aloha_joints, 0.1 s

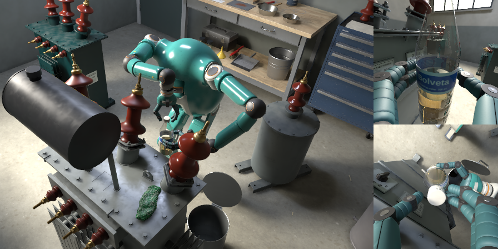R joints 125 6 -60 63 91 -104 -51, 415 193 1016, 0 0 -100, -72 69 0, 42, tips 0 -30 146, 12 29 146, -12 29 147. L joints 85 93 -116 120 -122 -53 -88, 413 200 888, 47 -88 0, -88 -47 0, 58, tips 0 39 145, 12 -36 146, -12 -36 146. Torso joints 414. Camera 1306 974 1996, -61 -45 -65, -63 77 6
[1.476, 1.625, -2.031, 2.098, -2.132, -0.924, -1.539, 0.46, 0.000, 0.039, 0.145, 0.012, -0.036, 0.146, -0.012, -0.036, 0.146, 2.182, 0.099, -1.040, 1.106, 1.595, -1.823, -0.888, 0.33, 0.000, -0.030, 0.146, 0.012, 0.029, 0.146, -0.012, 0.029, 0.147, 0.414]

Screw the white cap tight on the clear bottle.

[1.477, 1.627, -2.031, 2.101, -2.133, -0.923, -1.538, 0.35, 0.000, 0.016, 0.140, 0.012, -0.018, 0.143, -0.012, -0.018, 0.143, 2.210, 0.110, -1.085, 1.098, 1.642, -1.791, -1.347, 0.33, 0.000, -0.030, 0.146, 0.012, 0.029, 0.146, -0.012, 0.029, 0.147, 0.414]
